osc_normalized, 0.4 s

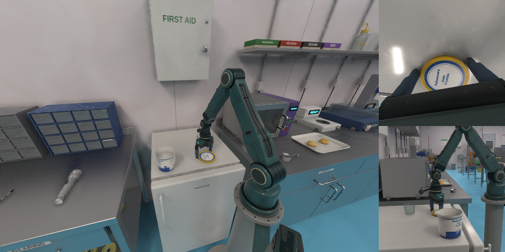R 330 -216 13, 0 0 -100, -39 -92 0, 110. Camera 67 421 548, 46 -77 -44, -86 -51 0

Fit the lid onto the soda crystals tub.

[0.003, 0.001, 0.028, -0.001, -0.001, -0.007, -0.91]
